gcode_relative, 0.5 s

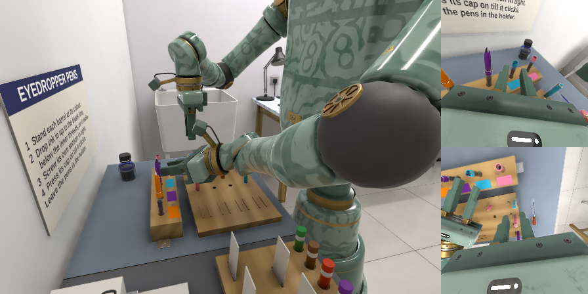R 377 -132 143, 1 0 -100, 6 -100 0, 22. L 445 -39 92, 76 -56 -34, -59 -81 1, 24. Base. Camera 451 496 367, -23 -89 -39, -97 25 0

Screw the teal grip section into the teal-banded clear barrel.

T1 G91 G1 X-91.0 Y52.8 Z-22.5 A0.3 B0.1 C36.8 S22.2
